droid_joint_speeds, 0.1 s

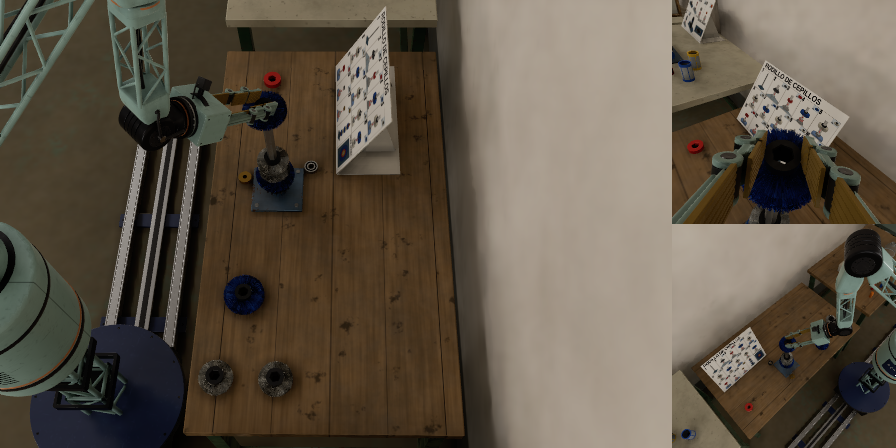R joints 53 47 145 -8 -69 -2, 500 -556 422, 59 -58 -55, -70 -72 0, 45. Torso joints 341. Base. Camera -522 -760 1712, 47 1 -88, 1 -100 -1

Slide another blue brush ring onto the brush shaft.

[0.00, 0.13, -0.03, 0.00, -0.10, -0.02, 0.80, 0.000, 0.000, 0.000, 0.00]
